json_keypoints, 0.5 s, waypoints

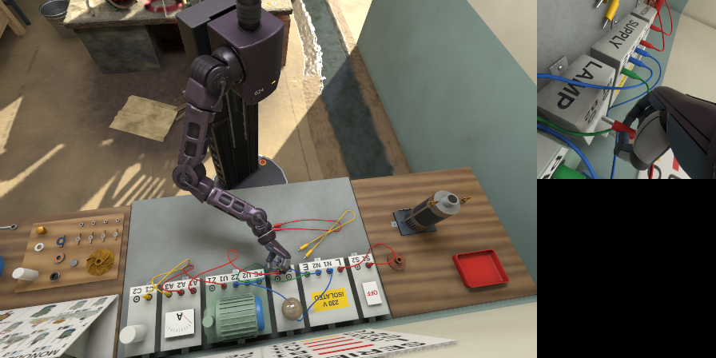R 559 -335 103, 60 -72 -35, 77 64 2, 2, tips 14 27 90, 16 45 92, 5 38 52, -9 36 47, -18 35 43. Base. Camera 598 -461 1026, -31 33 -89, 68 73 3
{"arm": {"points": [486.2, -249.4, 144.3, 550.3, -342.4, 102.4, 567.1, -328.5, 102.9], "thumb": [14.1, 27.2, 90.4], "index": [15.8, 44.8, 92.2], "middle": [5.5, 38.4, 52.4], "ring": [-8.7, 36.4, 47.1], "little": [-18.2, 34.8, 42.9]}, "base": [0.0, 0.0, 0.000]}

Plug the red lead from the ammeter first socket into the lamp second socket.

{"arm": {"points": [496.9, -256.2, 132.6, 561.7, -348.7, 90.7, 577.1, -336.0, 91.2], "thumb": [16.4, 48.7, 75.9], "index": [22.7, 19.2, 64.7], "middle": [5.5, 37.0, 53.6], "ring": [-9.0, 35.8, 46.8], "little": [-17.9, 34.8, 42.8]}, "base": [0.3, 0.5, 0.000]}
